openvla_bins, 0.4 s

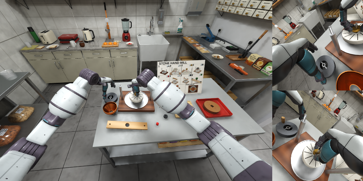R 1 18 812, 0 72 69, -28 -66 70, 21, tips 21 35 154, 34 76 154, 9 76 154. L -222 6 835, 0 72 69, -31 66 -68, 119, tips 21 14 152, 34 -130 154, 9 -130 155. Base. Head 1 44. Camera 687, 0 -72 -69

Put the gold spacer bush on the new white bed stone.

128 133 133 128 128 128 13 128 128 128 128 128 128 128 128 128 128 128 128 128 128 128 255 128 128 128 128 128 128 128 128 128 128 128 128 128 128
